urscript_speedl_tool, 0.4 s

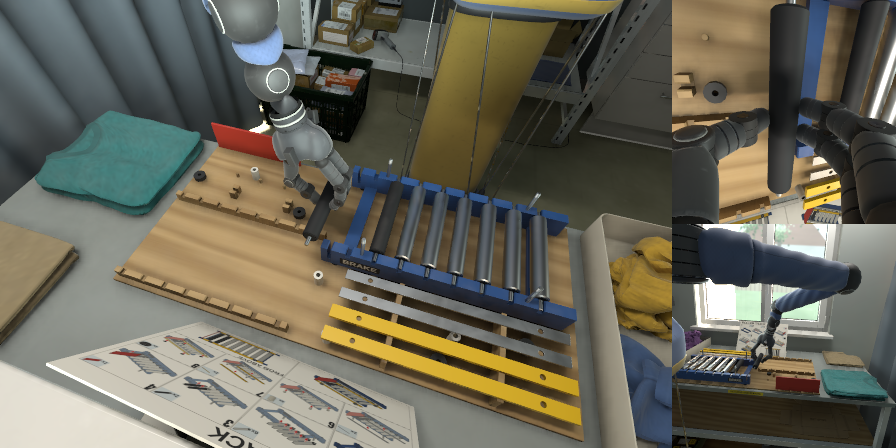R -21 538 462, 30 95 -11, 90 -32 -30, 26, tips 0 -25 176, 15 23 177, -15 23 177. Base. Camera 653, 0 81 59, 100 0 0

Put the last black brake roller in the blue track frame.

speedl(in_tool([0.068, 0.150, 0.069, -0.02, 0.00, -0.02]), a=5)
rq_move(237)
set_thumb([0.000, 0.000, 0.000])
set_index([0.000, 0.000, 0.000])
set_middle([0.000, 0.000, 0.000])
set_base([0.000, 0.000, 0.000])
